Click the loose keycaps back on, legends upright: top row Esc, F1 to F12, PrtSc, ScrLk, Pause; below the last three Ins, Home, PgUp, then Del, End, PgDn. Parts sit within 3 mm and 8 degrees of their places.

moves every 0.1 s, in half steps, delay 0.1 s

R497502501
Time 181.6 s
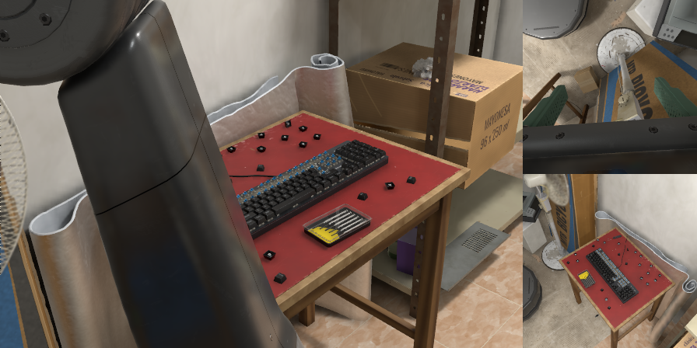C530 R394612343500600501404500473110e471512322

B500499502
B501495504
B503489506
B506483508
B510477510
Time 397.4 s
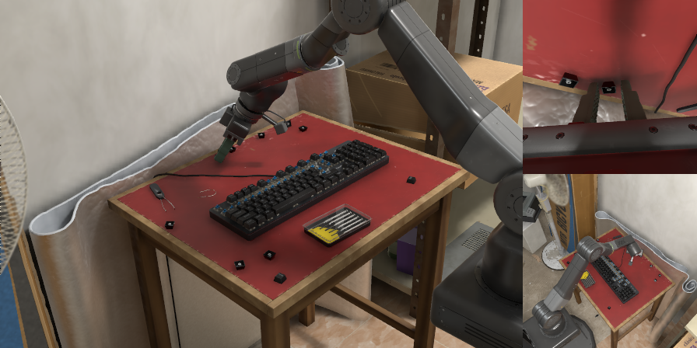C530 R465676581448585508485500401017e542569518

R503496499500498500500
R503488499501496496500
R507476497499492487500
R513468494497482472500
R521464494497474455500
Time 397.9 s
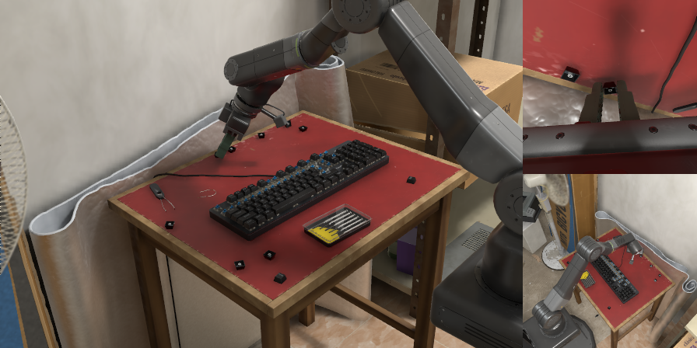C530 R466672580457590503493500400017e542569517

R525472495500470445500
R525482495503470442500
R526492493505470441500
R526496493509468443500
R527500492513468444500
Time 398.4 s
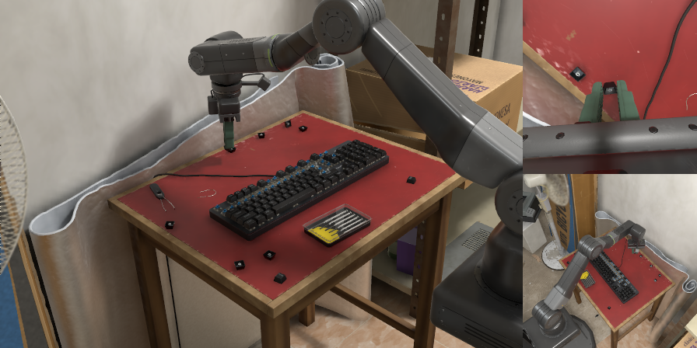C530 R472668579502600501518500402017e534577517

R527506492516468443500
R528512494519468446500
R528520494522468449500
R523528494521472454500
R518534495519478464500
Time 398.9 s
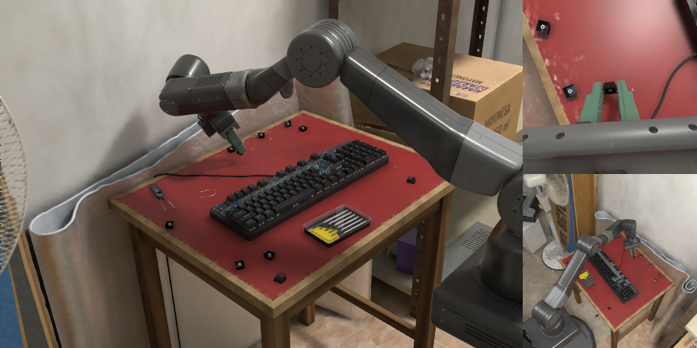C530 R479671578548584526548500412017e520592510

R514530497512488479500
R508518498506494492500
hold
R504510501
hold
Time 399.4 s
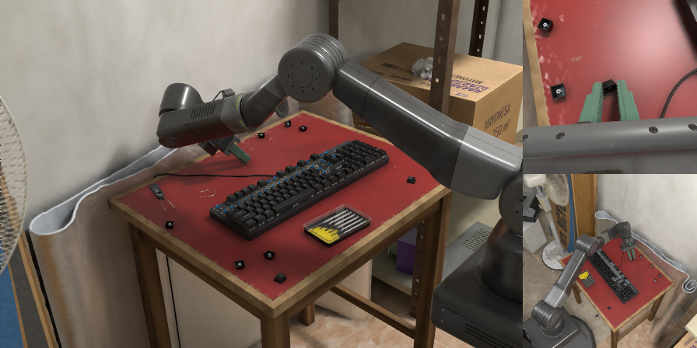C530 R480676577555576534553500415017e517595508

hold
R503498499500500500500
hold
hold
hold
R502498501499500502510
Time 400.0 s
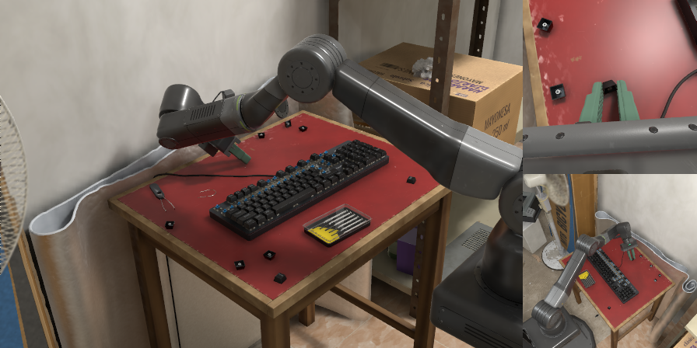C530 R480676577555576535553500415017e517595508

hold
hold
hold
hold
hold
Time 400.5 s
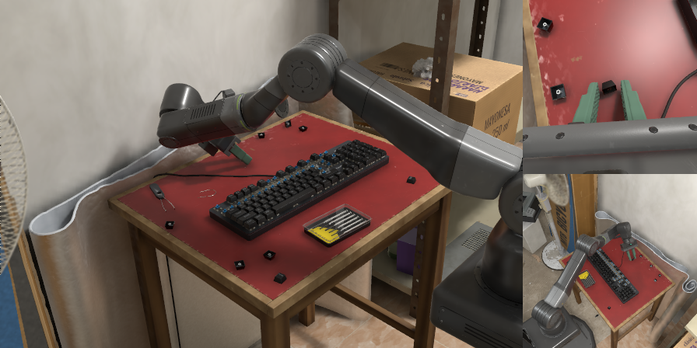C530 R480676577555576534553500415027e517595508

hold
R501498498494500513500
R503496499485498526500
R504490501473494540500
R503492499465490553500
R503492499459488559500
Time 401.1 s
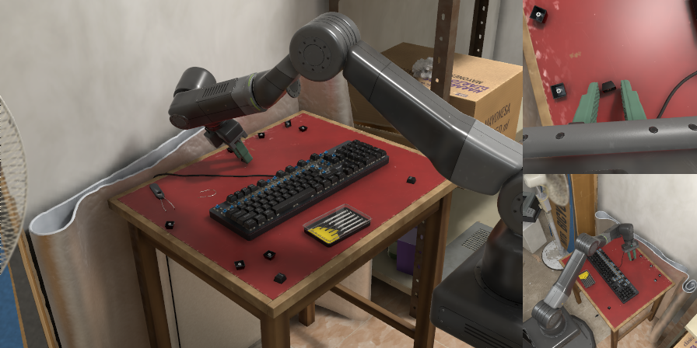C530 R480675577530593521557500418027e526582511

R502494501457488558500
R502496501457490558500
R502496501454490558500
R502498501454488556500
R500502500455488554500
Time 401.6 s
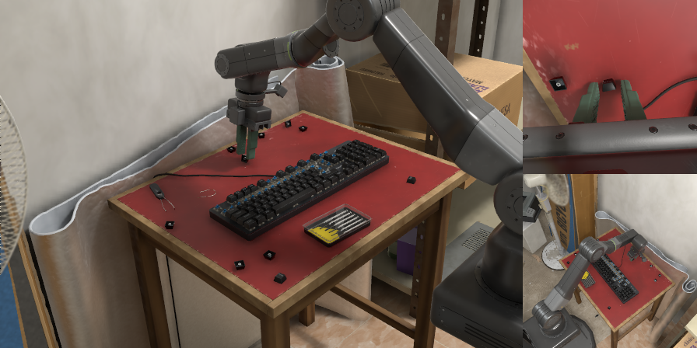C530 R481675578478596481565500424027e542573523

R500504500461490544500
R503506499472494532500
R501506498484496516500
R501502498494498506500
R499498497
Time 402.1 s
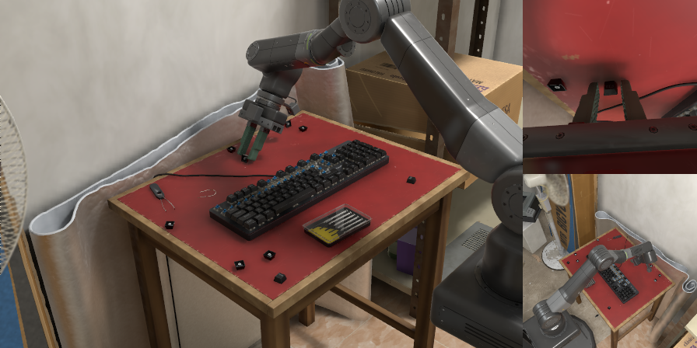C530 R481676578458581460569500428027e547579533

hold
R501500498500500500488
R501500498
hold
hold
hold
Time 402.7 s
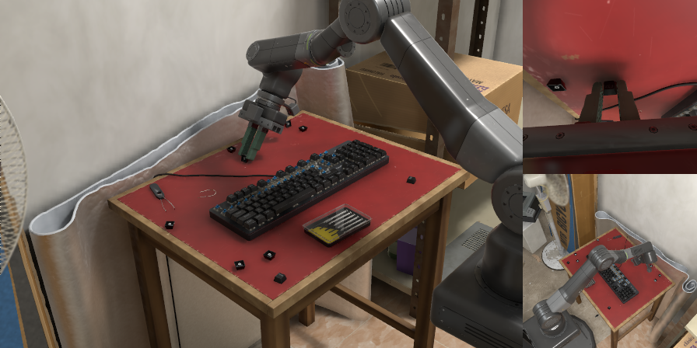C530 R481676578458581460569500428017e547579533

hold
R501498498
R501494498506500494500
R501490498512500486500
R501488496525500473500
R501490496539500459500
R501492496547500452500
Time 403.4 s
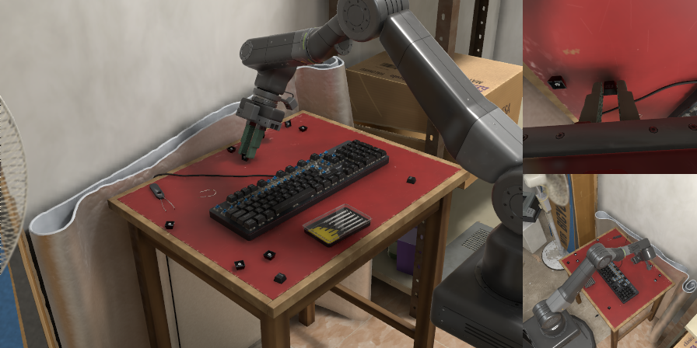C530 R481675578470591471569500428017e543574525

R499496497549500448500
R501498498550500447500
R500500500551500448500
R500502500551500448500
R501502498550500449500
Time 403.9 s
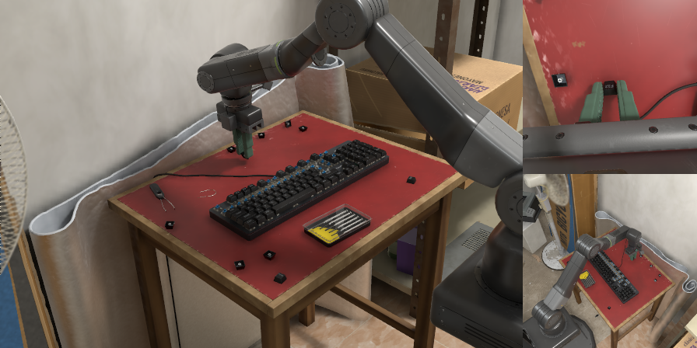C530 R481674578516598515569500428017e530577511

R501504498548500450500
R503508499545500453500
R503510499532500466500
R503508499518500481500
R504504501508500491500
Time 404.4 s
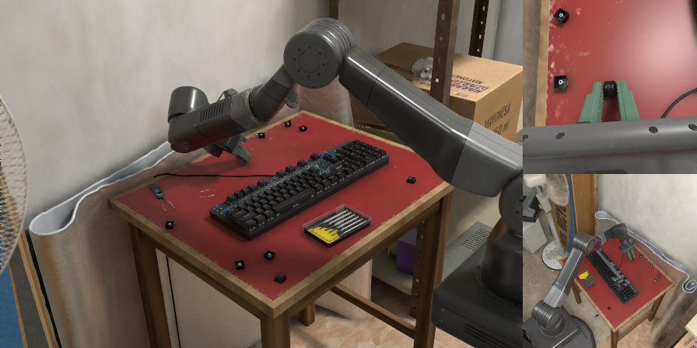C530 R480675577549573547569500428017e518590505

R503502499
hold
hold
hold
hold
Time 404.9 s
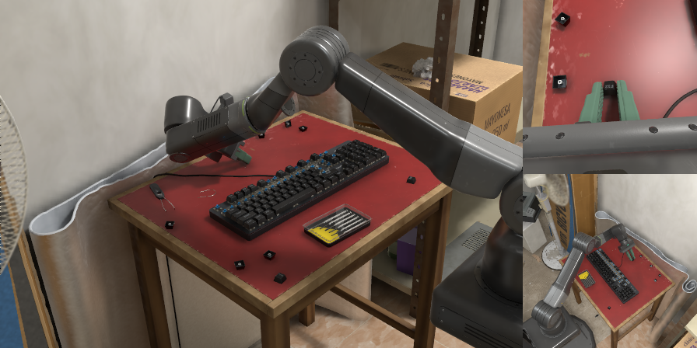C530 R480676577551571549569500428017e518591505

R503500502
hold
hold
hold
R503498499499500502510
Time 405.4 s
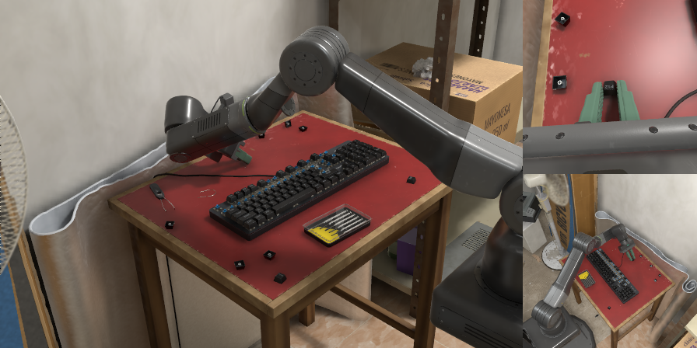C530 R480676578551571549569500428017e518591505

hold
hold
R502500501
hold
hold
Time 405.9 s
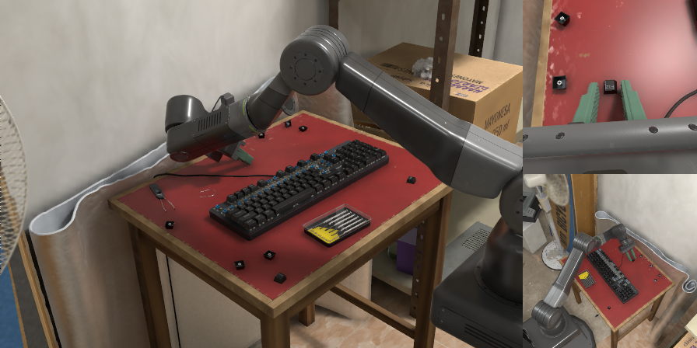C530 R480676578551571548569500428027e518591505

hold
hold
R503488499500494500500
R502476501499486502500
R502474501497466505500
R502482501493448507500
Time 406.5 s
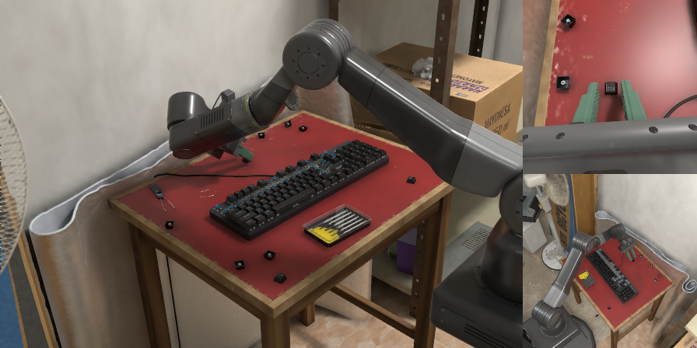C530 R480673578543573553578500437027e521584503

R502488501491436506500
R502492504489432505500
R502496504488430504500
R501498503488430504500
R499498502486430503500
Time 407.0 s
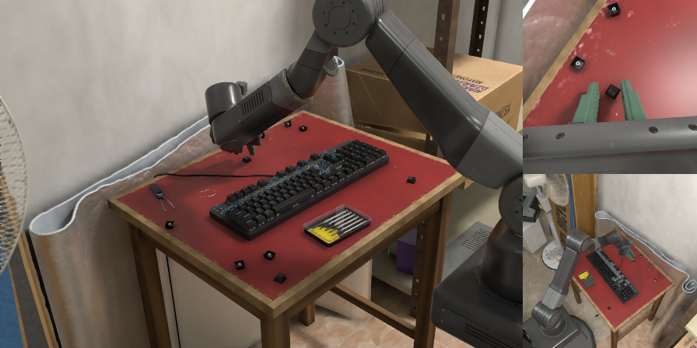C530 R480672579504580560600499494027e535566502

R499498502487432501500
R499500504488436499500
R499502504489440498500
R499504502491442496500
R501510503493444496500
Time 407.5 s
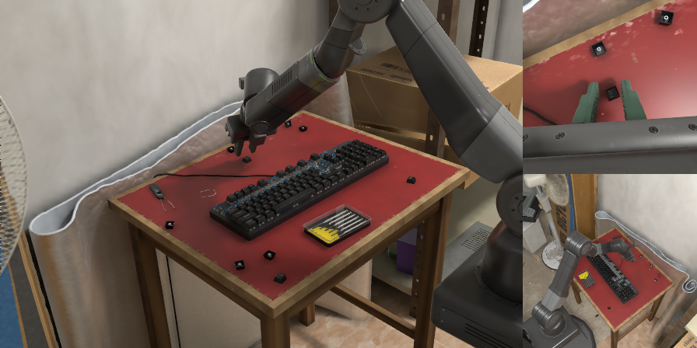C530 R480672580474586544586500550027e543560506

R502514501495456497500
R500516500497474498500
R499514497
hold
hold
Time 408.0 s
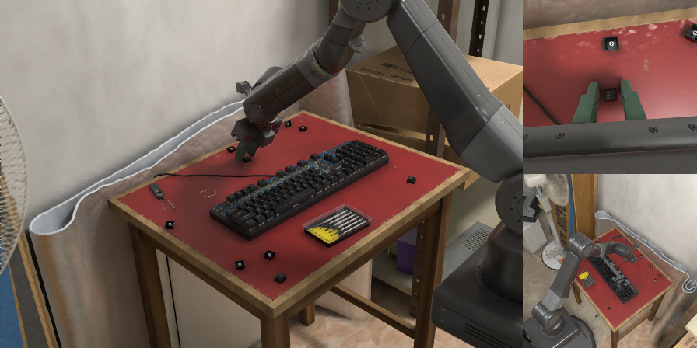C530 R480676580467588535574501568027e544562509

hold
R503498499
R503498499500498500486
hold
hold
hold
